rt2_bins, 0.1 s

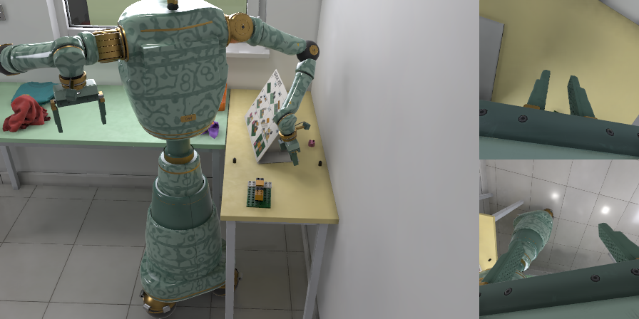R 361 -391 527, 1 1 -100, 0 -100 -1, 110. L 232 423 100, 6 27 -96, 98 -22 0, 28. Base. Camera 1621 -495 1233, -74 36 -57, 42 91 2

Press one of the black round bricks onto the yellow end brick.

0 128 128 128 128 128 128 0 124 146 126 130 129 135 191 128 128 128
